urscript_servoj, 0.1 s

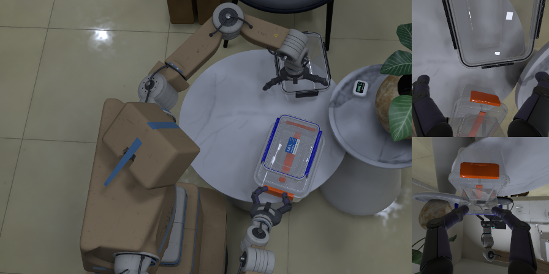R joints 75 20 -68 111 -50 -22 -10, 418 79 208, 22 80 -55, -96 27 0, 43, tips 0 -30 146, 0 29 146. L joints 123 53 -121 81 -76 9 -58, 474 476 159, 8 7 -99, 99 8 8, 126, tips 0 101 127, 0 -99 131. Torso joints 187. Camera 368 -532 1945, -9 41 -91, 99 8 -6
servoj([1.3010, 0.3566, -1.1813, 1.9317, -0.8651, -0.3900, -0.1663]) # right
rq_move(168) # right
set_thumb([0.000, -0.030, 0.146]) # right
set_index([0.000, 0.029, 0.146]) # right
servoj([2.1511, 0.9176, -2.1090, 1.4148, -1.3302, 0.1585, -1.0147]) # left
rq_move(0) # left
set_thumb([0.000, 0.101, 0.127]) # left
set_index([0.000, -0.099, 0.131]) # left
set_torso([0.187])

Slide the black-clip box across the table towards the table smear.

servoj([1.1270, 0.4081, -1.1760, 1.9064, -0.6221, -0.3421, -0.4321]) # right
rq_move(206) # right
set_thumb([0.000, -0.018, 0.143]) # right
set_index([0.000, 0.013, 0.142]) # right
servoj([2.0974, 0.7912, -2.1595, 1.1894, -1.3432, 0.1851, -1.0685]) # left
set_thumb([0.000, 0.102, 0.126]) # left
set_index([0.000, -0.102, 0.128]) # left
